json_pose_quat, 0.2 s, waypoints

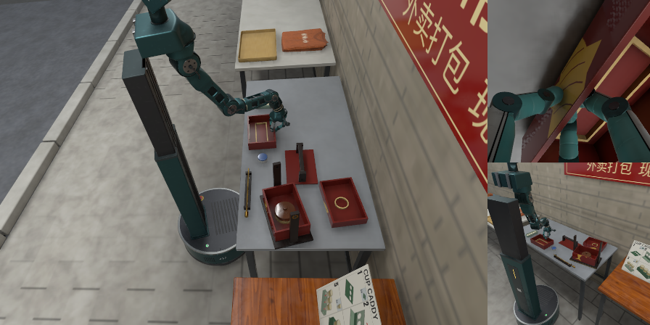R 473 130 845, -27 5 -96, -94 19 27, 2, tips 0 -15 151, 5 3 151, -5 3 151. Base. Camera 143 -1181 2121, 6 65 -75, 97 -21 -10
{"arm": {"position": [0.473, 0.130, 0.845], "rotation": [0.088, 0.628, -0.766, -0.105], "gripper": 0.002, "thumb": [0.000, -0.015, 0.151], "index": [0.005, 0.003, 0.151], "middle": [-0.005, 0.003, 0.151]}, "base": [0.000, 0.000, 0.000]}

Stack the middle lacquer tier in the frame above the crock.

{"arm": {"position": [0.473, 0.129, 0.861], "rotation": [0.088, 0.624, -0.769, -0.107], "gripper": 0.041, "thumb": [0.000, 0.016, 0.130], "index": [-0.031, -0.018, 0.114], "middle": [0.030, -0.018, 0.113]}}
